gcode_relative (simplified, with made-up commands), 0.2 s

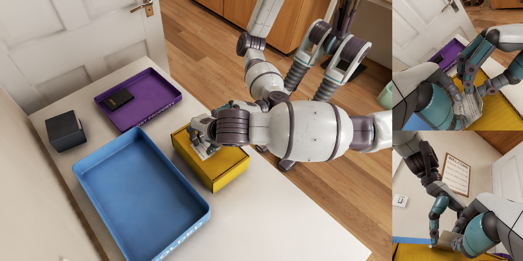R 691 61 119, 91 -5 -41, 35 -42 83, 8, tips 20 48 153, 30 73 153, 6 81 153. L 754 62 107, 9 -2 -100, 5 100 -1, 30, tips 22 -32 153, 30 -82 154, 6 -83 155. Base. Camera 1051 423 834, -35 -47 -81, -77 63 -4

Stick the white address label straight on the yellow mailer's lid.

T1 G91 G1 X0.8 Y0.0 Z3.8 A0.0 B0.0 C0.0 S6.4
T1 M100 (middle) 0.0 -1.3 0.0
T2 G91 G1 X0.0 Y0.0 Z0.0 A0.0 B0.0 C0.0 S32.0
